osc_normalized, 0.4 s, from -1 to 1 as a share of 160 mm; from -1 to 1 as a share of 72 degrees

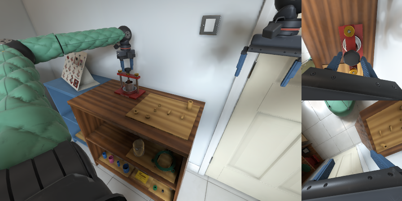R 639 62 1110, 0 0 -100, 0 100 0, 110. L 627 739 989, -1 0 -100, 100 -9 -1, 57. Camera 126 66 1261, 62 57 -54, 68 -74 0

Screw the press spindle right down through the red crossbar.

[0.000, -0.001, 0.000, 0.000, 0.000, 0.000, -1.00, 0.002, -0.002, 0.000, 0.010, 0.005, 0.642, -0.04]
